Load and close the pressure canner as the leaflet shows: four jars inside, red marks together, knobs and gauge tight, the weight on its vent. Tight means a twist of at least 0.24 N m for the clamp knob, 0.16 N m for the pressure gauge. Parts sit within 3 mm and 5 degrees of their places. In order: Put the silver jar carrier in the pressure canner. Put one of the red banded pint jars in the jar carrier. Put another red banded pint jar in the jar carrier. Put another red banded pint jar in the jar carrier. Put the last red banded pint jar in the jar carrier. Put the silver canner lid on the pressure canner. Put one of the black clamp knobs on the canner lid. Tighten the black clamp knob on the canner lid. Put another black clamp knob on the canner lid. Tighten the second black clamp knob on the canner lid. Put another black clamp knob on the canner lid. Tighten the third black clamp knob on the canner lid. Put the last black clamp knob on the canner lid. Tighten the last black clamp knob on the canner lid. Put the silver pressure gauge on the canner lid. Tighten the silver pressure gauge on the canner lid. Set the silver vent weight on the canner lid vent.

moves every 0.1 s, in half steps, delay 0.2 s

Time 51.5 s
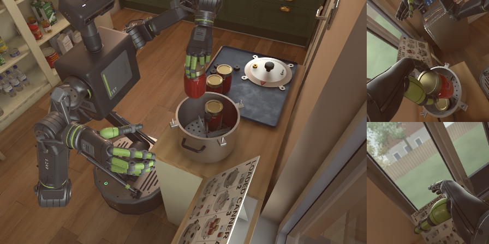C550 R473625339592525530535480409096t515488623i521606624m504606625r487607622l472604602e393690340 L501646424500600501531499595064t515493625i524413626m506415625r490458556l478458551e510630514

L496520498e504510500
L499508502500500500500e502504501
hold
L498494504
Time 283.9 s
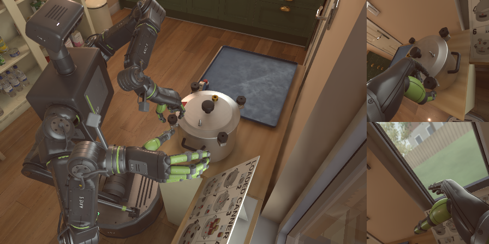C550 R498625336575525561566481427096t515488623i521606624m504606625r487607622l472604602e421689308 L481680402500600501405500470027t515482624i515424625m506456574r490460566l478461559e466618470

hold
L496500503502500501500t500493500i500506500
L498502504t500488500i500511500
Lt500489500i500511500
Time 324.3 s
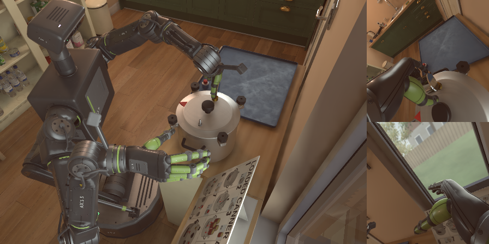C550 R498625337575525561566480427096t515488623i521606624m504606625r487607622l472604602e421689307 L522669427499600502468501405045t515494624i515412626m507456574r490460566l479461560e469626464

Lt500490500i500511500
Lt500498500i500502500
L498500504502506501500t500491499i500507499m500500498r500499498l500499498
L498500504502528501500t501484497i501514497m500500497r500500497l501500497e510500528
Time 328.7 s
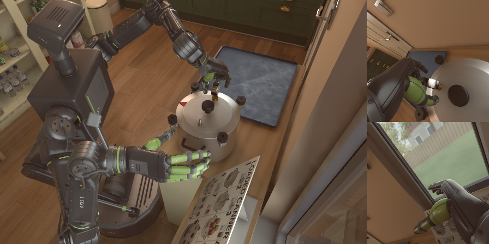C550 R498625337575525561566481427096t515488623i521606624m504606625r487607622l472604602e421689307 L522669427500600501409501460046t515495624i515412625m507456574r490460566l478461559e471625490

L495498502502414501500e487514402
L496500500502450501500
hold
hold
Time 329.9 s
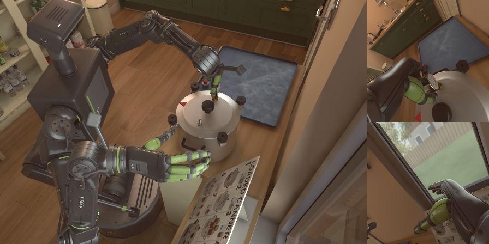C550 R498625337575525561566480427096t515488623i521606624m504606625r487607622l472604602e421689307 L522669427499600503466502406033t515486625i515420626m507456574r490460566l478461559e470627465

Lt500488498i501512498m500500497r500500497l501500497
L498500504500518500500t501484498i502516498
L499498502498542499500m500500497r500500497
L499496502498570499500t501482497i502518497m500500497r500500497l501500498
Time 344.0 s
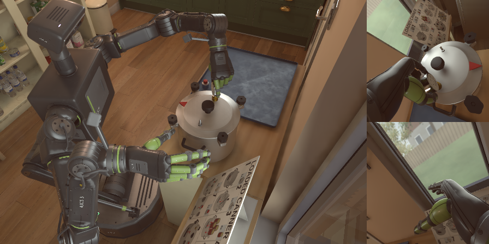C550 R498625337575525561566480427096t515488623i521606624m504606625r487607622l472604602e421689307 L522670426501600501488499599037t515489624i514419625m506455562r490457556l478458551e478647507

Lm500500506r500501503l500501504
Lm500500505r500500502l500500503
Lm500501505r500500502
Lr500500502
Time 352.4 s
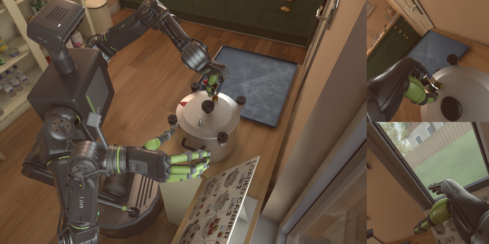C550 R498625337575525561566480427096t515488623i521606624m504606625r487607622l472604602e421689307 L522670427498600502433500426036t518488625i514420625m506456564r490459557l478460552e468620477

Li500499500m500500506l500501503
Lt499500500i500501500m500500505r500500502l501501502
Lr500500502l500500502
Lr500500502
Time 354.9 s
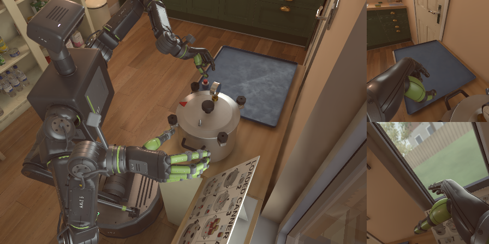C550 R498625337575525561566480427096t515488623i521606624m504606625r487607622l472604602e421689307 L519681465548581466442500419023t515479625i515427626m506456574r490460566l479461560e456627532

L490570581503486499500e482576554
L489566574498488495500e474580556
L493556564495492493500e465574552
L494540549495496493500
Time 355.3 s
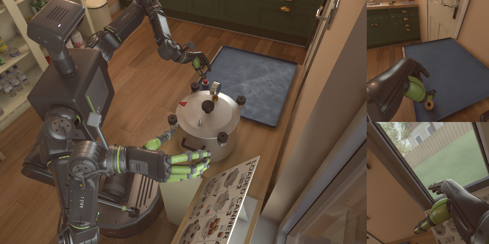C550 R498625337575525561566481427096t515488623i521606624m504606625r487607622l472604602e421689307 L517697482551582473451502413023t515479625i515427626m506456574r490460566l479461560e454642543

L494524528
L496508512
hold
L499498502
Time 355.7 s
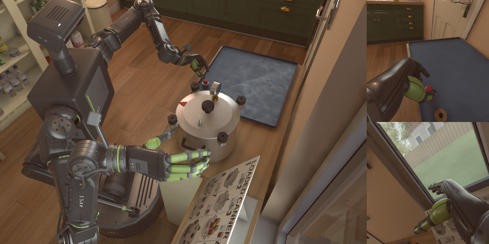C550 R498625337575525561566480427096t515488623i521606624m504606625r487607622l472604602e421689307 L517705492555579472454501411023t515479625i515427626m506456574r490460566l479461560e447654551

hold
L499500502
L501514498
L502532496499500502500
L501542498e506528501
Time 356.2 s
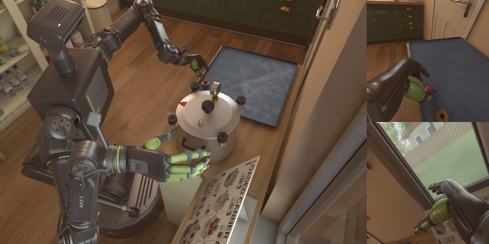C550 R498625337575525561566480427096t515488623i521606624m504606625r487607622l472604602e421689307 L516706493555579473454501411023t515479625i515427626m506456574r490460566l479461560e447654552

L499540502
L498530504
L497518501
L498510499
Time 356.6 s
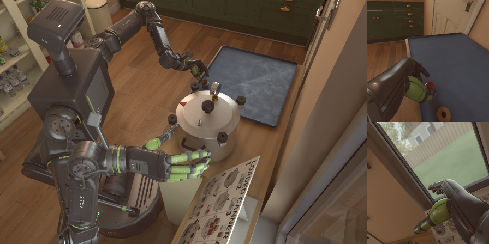C550 R498625337575525561566481427096t515488623i521606624m504606625r487607622l472604602e421689307 L517714492555579472454500411023t515479625i515427626m506456574r490460566l479461560e449659551

hold
hold
hold
Lt500495500i500505500
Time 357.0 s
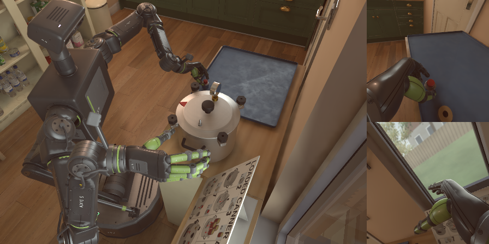C550 R498625337575525561566480427096t515488623i521606624m504606625r487607622l472604602e421689307 L517717492555579472454500411023t515479625i515427626m506456574r490460566l479461560e449660551

hold
Lt500495500i500506500
Lt500495500i500506500
Lt500495500i500506500
Lt500495500i500506500
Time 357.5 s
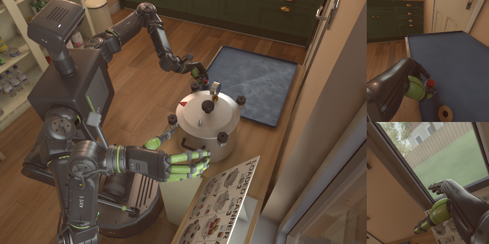C550 R498625337575525561566480427096t515488623i521606624m504606625r487607622l472604602e421689307 L517717492555579472454500411015t515474625i516433626m506456574r490460566l479461560e449660551

Lt500500499i500506500
Lt500498499i500503499
Lt500490498i501509497m500500499r500500499l500499499
Lt501482495i502515494m500500497r500500497l500500497
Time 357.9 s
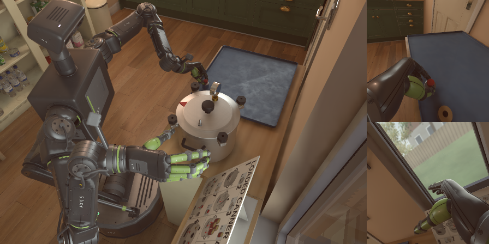C550 R498625337575525561566480427096t515488623i521606624m504606625r487607622l472604602e421689307 L517717492555579472454500411010t515472625i515438626m506456574r490460566l479461560e449660551

L497488501t502478493i503519493l501500497
L497476501m500500497r500500497l501500497
L499452497i504519493m500500497r500500497l501499497
L498430495500502500500m500500497r500500497
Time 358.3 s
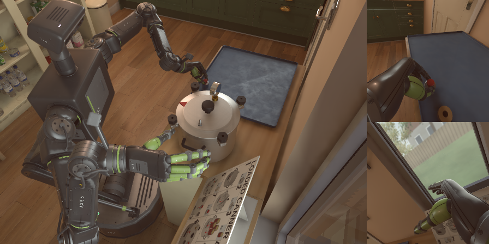C550 R498625337575525561566480427096t515488623i521606624m504606625r487607622l472604602e421689307 L517716492555579472454500411007t515470624i515439625m506456571r490460563l479461557e449660551

L497412485500504500500i503520492m500500497r500500497l500500498e493464501
L494402474500506500500m500500497r500500497l500500498e501460494
L494400460500508500500e511458483
L494406449502512501500t505480493m500500497r500499498l500499498e517454477
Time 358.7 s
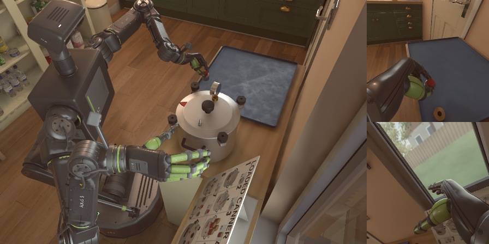C550 R498625337575525561566480427096t515488623i521606624m504606625r487607622l472604602e421689307 L516701490554579471452500412007t514469624i516439626m506456568r491460560l479460554e448655551

L492414439502514501500e523450467
L492418430500514500500
L492428423499514502500m500499498r499499499l500499499
L490436417499514502500
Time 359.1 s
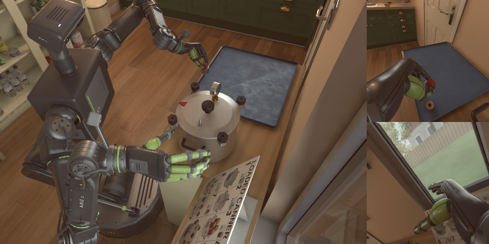C550 R498625337575525561566480427096t515488623i521606624m504606625r487607622l472604602e421689307 L515681478551580468445501417007t515470624i515439625m506456564r491459557l479460552e451645546

L490440413500516500500
L490444410500516500500t502480494r500499499e530454437
L490446410500514500500e525452434
L488446409500514500500e524456431
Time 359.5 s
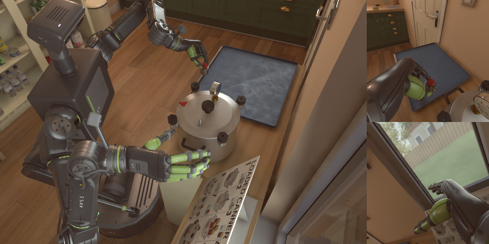C550 R498625337575525561566480427096t515488623i521606624m504606625r487607622l472604602e421689307 L513668460546580463436501423008t516470624i515439625m506455563r490458557l478459551e458635535

L488448409500516500500e521464432
L489450412498516499500e515466431
L489450412498514499500
L487450411498514499500
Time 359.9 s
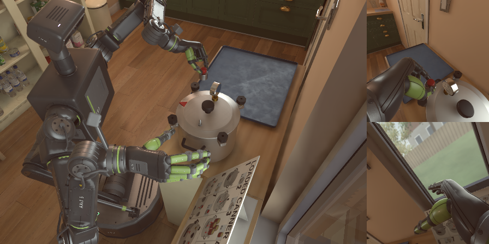C550 R498625337575525561566480427096t515488623i521606624m504606625r487607622l472604602e420689307 L510658439541581458428501430008t516470624i515439625m506455563r490458556l478459551e464626520

L487456406498516499500
L490466406498514499500e505478423
L490484406499514497500e504484420
L489506407499512497500e509498425
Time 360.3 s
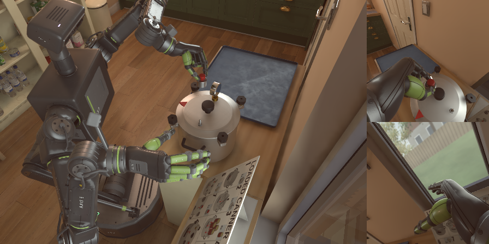C550 R498625337575525561566480427096t515488623i521606624m504606625r487607622l472604602e421689307 L508649418536581454421500439008t516470624i515439625m506455563r490458556l478459551e466620504

L491540425496510498500e515514438
L492566448498506499500
L495566475498504499500
L498554492
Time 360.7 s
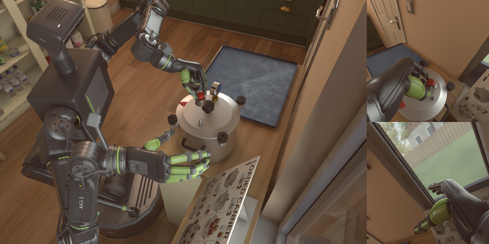C550 R498625336575525561566480427096t515488623i521606624m504606625r487607622l472604602e421689307 L506652401533580451417501445008t516470624i515439625m506455563r490458556l478459551e468619488

L497536501
L496522503
L497508501t501480493r500499500
hold
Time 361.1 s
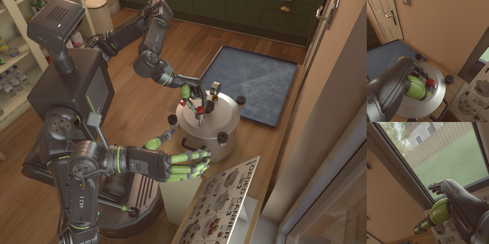C550 R498625337575525561566480427096t515488623i521606624m504606625r487607622l472604602e421689307 L505665397533580450416501446008t516470624i515439625m506455563r490458556l478459551e472624485

hold
hold
L498498504501500498500
L498502504503500495500
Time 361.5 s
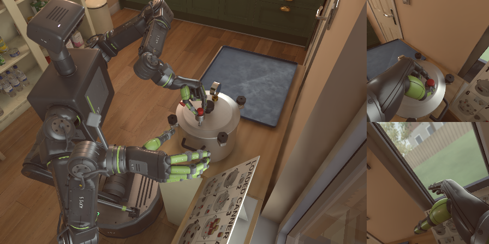C550 R498625337575525561566480427096t515488623i521606624m504606625r487607622l472604602e421689307 L505666397533580450416501446008t515470624i515439625m506455563r490457556l478459551e472625485

L496504503504500493500
L496506503504500493500
L498508504503500495500
L498508504502500496500
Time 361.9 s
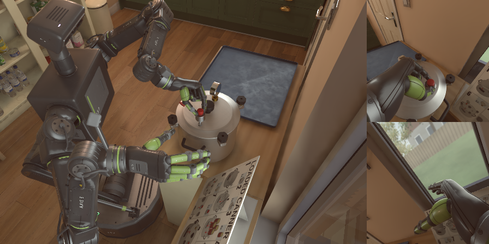C550 R498625337575525561566480427096t515488623i521606624m504606625r487607622l472604602e421689307 L505667397536580451416505446008t515470624i515439625m506455563r490457556l478459551e472625484

L499508502e498498492
L497508501
L496496503
hold
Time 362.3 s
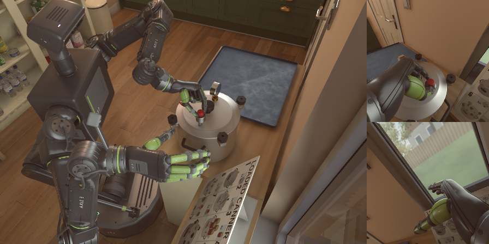C550 R498625337575525561566480427096t515488623i521606624m504606625r487607622l472604602e421689307 L505668397538579452416507446008t516469624i515439625m506455563r490457556l478459551e472625483

hold
hold
L498496504
hold
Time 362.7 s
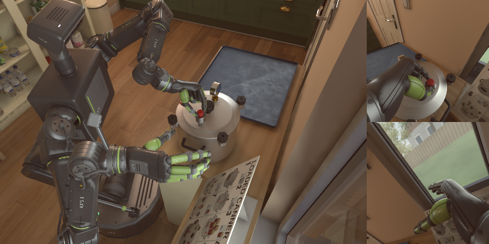C550 R498625337575525561566481427096t515488623i521606624m504606625r487607622l472604602e421689307 L505668397537580452416507447008t515469624i515439625m506455563r490457556l478459551e471625483

L499494502
L499492502500498500500
L499492502
L500498500
L498504499
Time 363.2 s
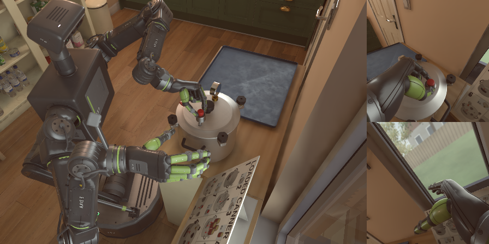C550 R498625337575525561566480427096t515488623i521606624m504606625r487607622l472604602e421689307 L505667397537580453416507446008t515469624i515439625m506455563r490457556l478459551e471624483

L497508501
L498508504
L498496504
hold
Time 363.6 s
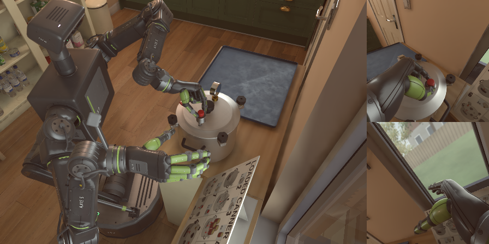C550 R498625337575525561566480427096t515488623i521606624m504606625r487607622l472604602e421689307 L506668397538580453416507446008t515469624i515439625m506455563r490457556l478459551e472625483

hold
hold
hold
hold
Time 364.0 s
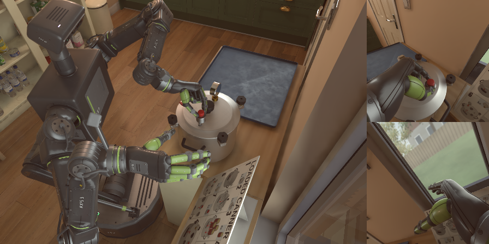C550 R498625337575525561566481427096t515488623i521606624m504606625r487607622l472604602e421689307 L506668397537580453416507446008t515469624i515439625m506455563r490457556l478459551e472625483

L498496504499500502500
L498492504495502504500
L496490503495502504500
L494494506
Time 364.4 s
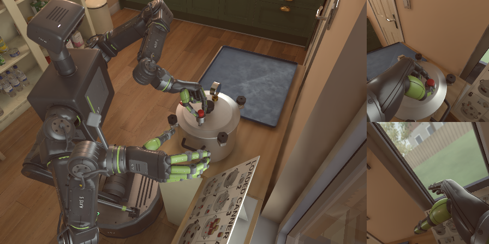C550 R498625337575525561566480427096t515488623i521606624m504606625r487607622l472604602e421689307 L505668397537580452416506446008t515469624i515439625m506455563r490457556l478459551e472625483

L492500507
L494504506
L496506503
L499508502
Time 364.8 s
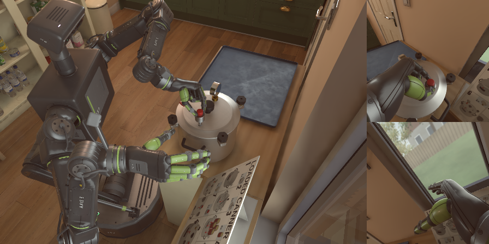C550 R498625337575525561566480427096t515488623i521606624m504606625r487607622l472604602e421689307 L505668397535580451416504446008t515469624i515439625m506455563r490457556l478459551e472625484

L496510503
L496508503
L498508504
L498508504
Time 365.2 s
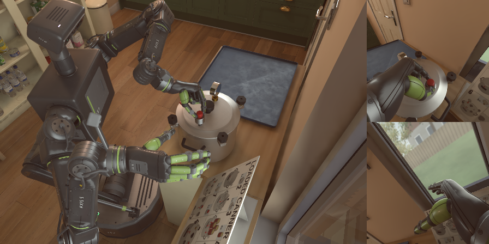C550 R498625337575525561566480427096t515488623i521606624m504606625r487607622l472604602e421689307 L505670397535580451416504446008t515469624i515439625m506455563r490457556l478459551e472626484

L498508504
L499508502
L499506502
L496502503
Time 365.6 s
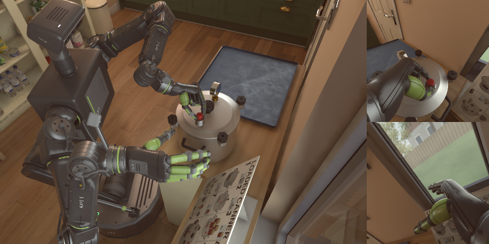C550 R498625337575525561566480427096t515488623i521606624m504606625r487607622l472604602e421689307 L505672397535580451416504446008t515469624i515439625m506455563r490457556l478459551e473627484

hold
L499496502
L499496502
hold
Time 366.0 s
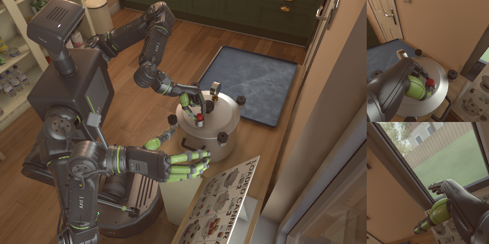C550 R498625337575525561566480427096t515488623i521606624m504606625r487607622l472604602e421689307 L504673397535580451416504446008t515469624i515439625m506455563r490457556l478459551e473628484

hold
hold
hold
hold
L499498502
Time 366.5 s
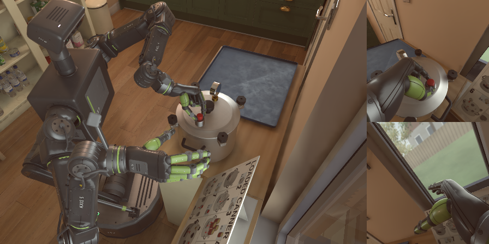C550 R498625337575525561566480427096t515488623i521606624m504606625r487607622l472604602e421689307 L505673397535580451416504446008t515469624i515439625m506455563r490457556l478459551e473628484

hold
hold
Lt501485496i503516495
Lt500495499i501505499
Lt500501500i500499500
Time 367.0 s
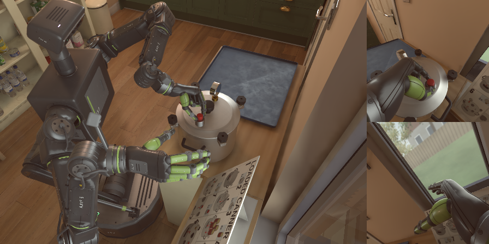C550 R498625337575525561566480427096t515488623i521606624m504606625r487607622l472604602e421689307 L505673397535580451416504446008t515469624i515439625m506455563r490457556l478459551e473628484

Lt500503500i499497500
Lt500505500i499495500
Lt500510499i500489499m500502503r500502503l500500503
Lt500507500i500491500m500501504r500503504l500501503
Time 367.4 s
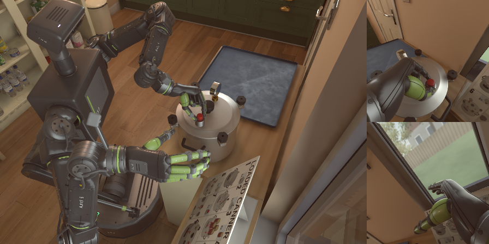C550 R498625337575525561566480427096t515488623i521606624m504606625r487607622l472604602e421689307 L505673397535580451416504446011t515472624i515437626m506455563r490457556l478459551e473628484

Lt500504500i500495500m500501507r500502506l501502506
Lm500500506l500501503
Lm500500506l500500503
Lm500500504r500500502l500500502
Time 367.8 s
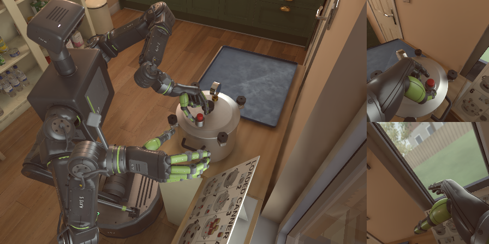C550 R498625337575525561566480427096t515488623i521606624m504606625r487607622l472604602e421689307 L505673397535580451416504446023t515480624i515427626m506456567r490460560l478460555e473628484

Lr500500502
Lr500500502
Lm500500501r500500502l500500501
hold
L498496504
